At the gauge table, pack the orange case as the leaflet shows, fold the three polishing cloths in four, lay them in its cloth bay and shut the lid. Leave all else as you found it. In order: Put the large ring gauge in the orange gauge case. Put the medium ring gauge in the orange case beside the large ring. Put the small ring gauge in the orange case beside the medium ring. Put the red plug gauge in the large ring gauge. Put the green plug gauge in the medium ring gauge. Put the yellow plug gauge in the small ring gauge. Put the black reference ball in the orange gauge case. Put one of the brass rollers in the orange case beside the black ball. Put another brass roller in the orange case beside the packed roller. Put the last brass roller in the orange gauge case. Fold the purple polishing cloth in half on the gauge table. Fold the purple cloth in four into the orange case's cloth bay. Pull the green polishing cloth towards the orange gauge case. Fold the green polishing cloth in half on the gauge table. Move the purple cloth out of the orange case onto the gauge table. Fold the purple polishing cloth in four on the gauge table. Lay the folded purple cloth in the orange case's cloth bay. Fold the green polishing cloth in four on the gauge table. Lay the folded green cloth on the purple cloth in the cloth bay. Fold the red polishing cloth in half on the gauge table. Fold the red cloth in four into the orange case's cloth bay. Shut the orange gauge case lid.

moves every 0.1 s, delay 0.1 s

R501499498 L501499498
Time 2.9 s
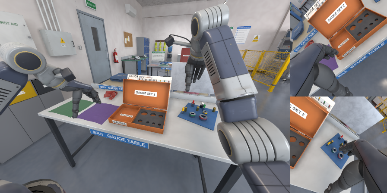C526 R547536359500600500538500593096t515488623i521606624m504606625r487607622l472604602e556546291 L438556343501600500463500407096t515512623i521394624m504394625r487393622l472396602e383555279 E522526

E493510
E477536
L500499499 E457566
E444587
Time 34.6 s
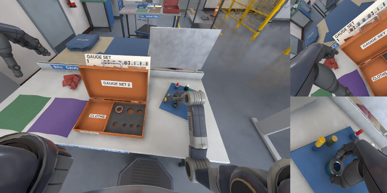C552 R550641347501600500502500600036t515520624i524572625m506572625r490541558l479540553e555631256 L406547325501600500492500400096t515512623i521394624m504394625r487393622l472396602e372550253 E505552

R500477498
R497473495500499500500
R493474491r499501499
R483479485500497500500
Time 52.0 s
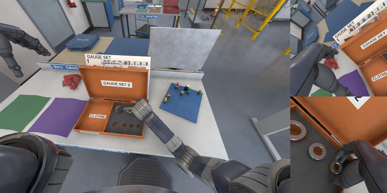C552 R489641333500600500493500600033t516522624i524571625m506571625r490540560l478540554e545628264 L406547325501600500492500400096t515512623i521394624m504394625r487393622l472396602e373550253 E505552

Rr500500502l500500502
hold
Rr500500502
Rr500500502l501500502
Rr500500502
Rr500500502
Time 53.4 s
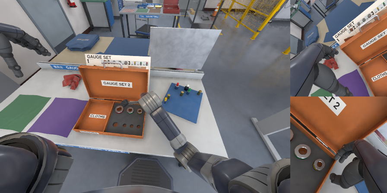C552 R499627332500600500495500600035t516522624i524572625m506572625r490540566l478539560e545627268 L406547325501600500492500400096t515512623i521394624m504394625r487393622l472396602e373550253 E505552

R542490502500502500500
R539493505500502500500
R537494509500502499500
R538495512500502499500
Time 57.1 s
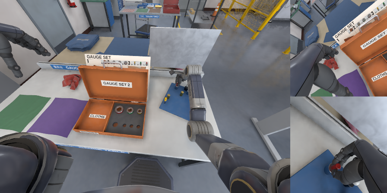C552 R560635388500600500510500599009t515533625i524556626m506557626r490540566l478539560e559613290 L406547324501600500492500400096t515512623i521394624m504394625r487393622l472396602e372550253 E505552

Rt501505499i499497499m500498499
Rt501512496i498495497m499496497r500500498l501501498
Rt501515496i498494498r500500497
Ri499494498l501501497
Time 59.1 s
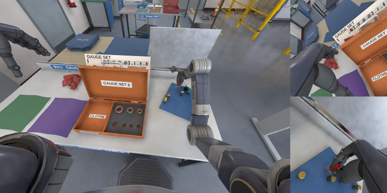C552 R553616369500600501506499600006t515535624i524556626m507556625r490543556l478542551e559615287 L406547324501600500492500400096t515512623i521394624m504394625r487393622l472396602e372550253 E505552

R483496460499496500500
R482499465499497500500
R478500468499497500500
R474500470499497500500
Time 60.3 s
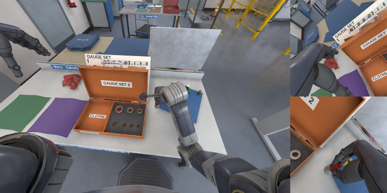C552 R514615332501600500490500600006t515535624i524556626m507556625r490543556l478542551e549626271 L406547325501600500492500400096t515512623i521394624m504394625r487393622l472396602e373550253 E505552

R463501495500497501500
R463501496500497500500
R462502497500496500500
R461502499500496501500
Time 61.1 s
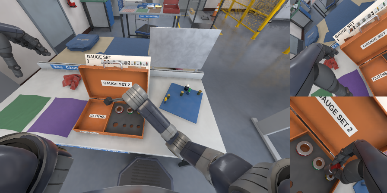C552 R479618331501600500480500598006t515535624i524556626m507556625r490543556l478542551e536620278 L406547325501600500492500400096t515512623i521394624m504394625r487393622l472396602e373550253 E505552

R460505507500497501500
R460506509
R468508508
R478510506500499501500
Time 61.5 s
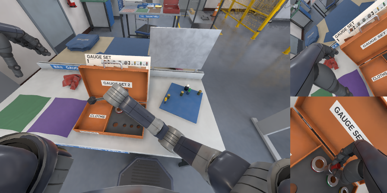C552 R461621334501600500477501597006t515535624i524556626m507556625r490543556l478542551e527614282 L406547325501600500492500400096t515512623i521394624m504394625r487393622l472396602e373550253 E505552

R488511503
R496511501
R500507500
R501501499501500500500
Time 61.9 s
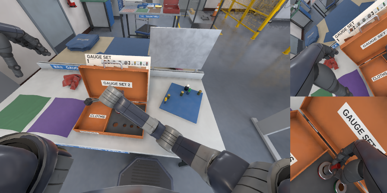C552 R456627336500600499476501597006t515535624i524556626m507556625r490543556l478542551e525613282 L406547325501600500492500400096t515512623i521394624m504394625r487393622l472396602e373550253 E505552

R501499499
hold
hold
R501499499502500501500
R501500498503500501500
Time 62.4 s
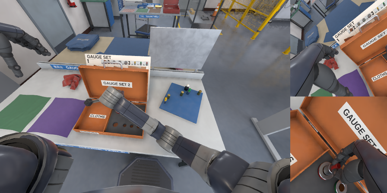C552 R456627336500600500476500597006t515535624i524556626m507556625r490543556l478542551e525613282 L406547325501600500492500400096t515512623i521394624m504394625r487393622l472396602e373550253 E505552

R502501498
R501501499
R501502500
R501502499
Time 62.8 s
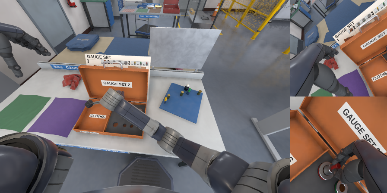C552 R456628336500600503476497597006t515535624i524556626m507556625r490543556l478542551e526615281 L406547325501600500492500400096t515512623i521394624m504394625r487393622l472396602e373550253 E505552

R501502499
R501502499
R501502499
R501502499
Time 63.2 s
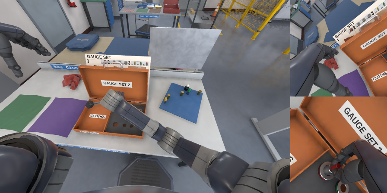C552 R456629336500600503476497597006t515535624i524556626m507556625r490543556l478542551e526615280 L406547325501600500492500400096t515512623i521394624m504394625r487393622l472396602e373550253 E505552

R501502499
R501502499
R501501499
R501501499
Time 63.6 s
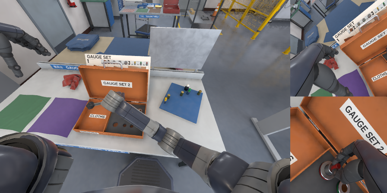C552 R456631336500600503476497597006t515535624i524556626m507556625r490543556l478542551e527616280 L406547325501600500492500400096t515512623i521394624m504394625r487393622l472396602e373550253 E505552

R501502499
R501502499
R501502499
R501502499
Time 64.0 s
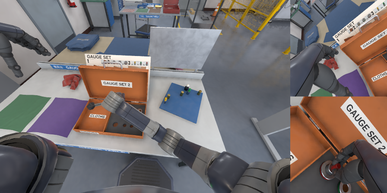C552 R456632336500600503476497597006t515535624i524556626m507556625r490543556l478542551e527616279 L406547325501600500492500400096t515512623i521394624m504394625r487393622l472396602e373550253 E505552

R500502499i499491497m499492497
R500502499
R501502498
R501501498
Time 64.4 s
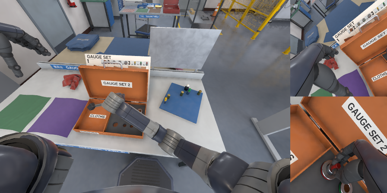C552 R456633336500600503476497597006t515535624i525556626m506556625r490543556l478542551e527616279 L406547325501600500492500400096t515512623i521394624m504394625r487393622l472396602e373550253 E505552

R501501499
R501502499
R501502499
R501501499
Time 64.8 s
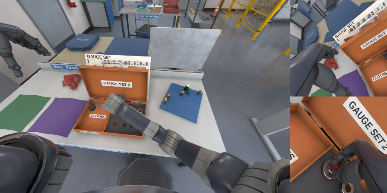C552 R456635336500600503476497597005t515535624i525555626m506556626r490543556l478542551e528617278 L406547325501600500492500400096t515512623i521394624m504394625r487393622l472396602e373550253 E505552

R501500499
hold
R501499499
hold
Rt502513496i498493497m500494497
Rt501504499i499498499m500498499
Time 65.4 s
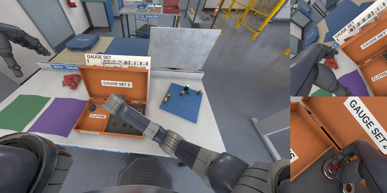C552 R456636336500600503476497597005t515535624i525555626m506556626r490543556l478542551e528617278 L406547325501600500492500400096t515512623i521394624m504394625r487393622l472396602e373550253 E505552

Rt500499500i500501500m500501500
Rt500498500i500502500m500502500
Rt500497500i500503500m500503500
Rt500496500i500504500m500504500
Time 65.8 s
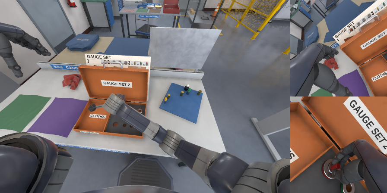C552 R456636336500600503476497597009t515533624i525557626m506557626r490543556l478542551e528617278 L406547325501600500492500400096t515512623i521394624m504394625r487393622l472396602e373550253 E505552

Rt500491500i499511500m500511500r500498504l501498502
R501500499t500494500m500509500l501498505
Ri499507500r500498507l500499504
Rl500499503
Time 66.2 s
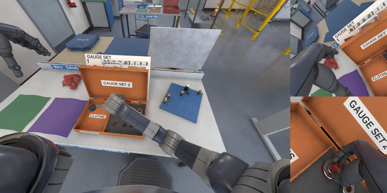C552 R456635336500600503476497597025t515526624i524566626m506566626r490542558l479540553e528617278 L406547325501600500492500400096t515512623i521394624m504394625r487393622l472396602e373550253 E505552

Rr500500503l500500502
Rr500500502
Rr500500502l500500502
hold
Rr500500502l500500502
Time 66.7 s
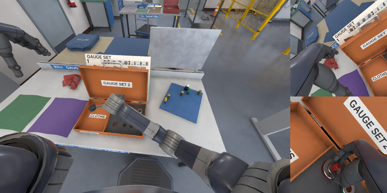C552 R456636336500600503476497597028t515525624i524568626m506568626r490541564l478539557e528617278 L406547325501600500492500400096t515512623i521394624m504394625r487393622l472396602e373550253 E505552

hold
Rr500499501
Rl501500501
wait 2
R501487499
R501476498e496492510
R504474497
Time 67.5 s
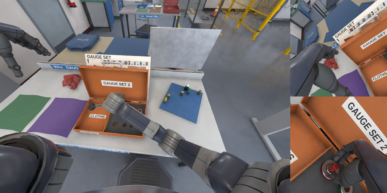C552 R456632336499600503476497597028t515525624i524568626m506568626r490540566l479539559e528617279 L406547325501600500492500400096t515512623i521394624m504394625r487393622l472396602e373550253 E505552

R511478497
R524483495499498500500
R536487493499497500500
R546491491498496500500
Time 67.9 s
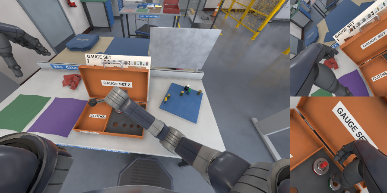C552 R463623334499600502474498597028t515525624i524568626m506568626r490540566l479539559e529615281 L406547325501600500492500400096t515512623i521394624m504394625r487393622l472396602e373550253 E505552

R550494491498496499500
R549496492499496499500
R546497493499495500500
R543498496499495500500
